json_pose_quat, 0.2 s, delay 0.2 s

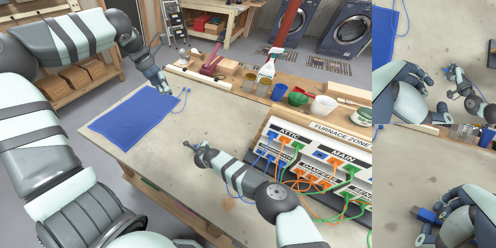R 530 240 5, 14 54 -83, 97 -23 1, 15, tips 14 20 91, 14 59 92, 5 37 63, -8 34 56. L 461 329 348, -19 -80 -57, -58 -37 72, 19, tips 14 -17 90, 14 -62 91, 5 -36 63, -9 -34 55. Base. Head 33 48. Camera 121 47 679, 56 37 -74, 55 -84 0
{"right": {"position": [0.530, 0.240, 0.005], "rotation": [0.180, -0.750, -0.592, -0.232], "gripper": 0.015, "thumb": [0.014, 0.020, 0.091], "index": [0.014, 0.059, 0.092], "middle": [0.005, 0.037, 0.063], "ring": [-0.008, 0.034, 0.056]}, "left": {"position": [0.461, 0.329, 0.348], "rotation": [0.461, 0.826, -0.319, 0.060], "gripper": 0.019, "thumb": [0.014, -0.017, 0.090], "index": [0.014, -0.062, 0.091], "middle": [0.005, -0.036, 0.063], "ring": [-0.009, -0.034, 0.055]}, "base": [0.000, 0.000, 0.000], "head": [0.577, 0.831]}

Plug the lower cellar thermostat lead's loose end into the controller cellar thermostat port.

{"right": {"position": [0.530, 0.240, -0.002], "ring": [-0.008, 0.034, 0.055]}, "left": {"thumb": [0.013, -0.017, 0.091], "index": [0.013, -0.062, 0.091], "middle": [0.005, -0.036, 0.062]}, "head": [0.575, 0.831]}
